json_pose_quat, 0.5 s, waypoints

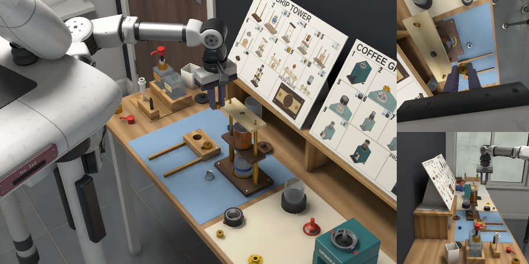R 687 -75 279, -1 -1 -100, -92 40 0, 18. Camera -439 -973 1329, 59 51 -62, 62 -78 -5
{"arm": {"position": [0.687, -0.075, 0.279], "rotation": [0.007, 0.550, -0.835, 0.004], "gripper": 0.018}}

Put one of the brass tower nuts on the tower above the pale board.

{"arm": {"position": [0.748, -0.075, 0.279], "rotation": [0.004, 0.721, -0.693, 0.005], "gripper": 0.000}}
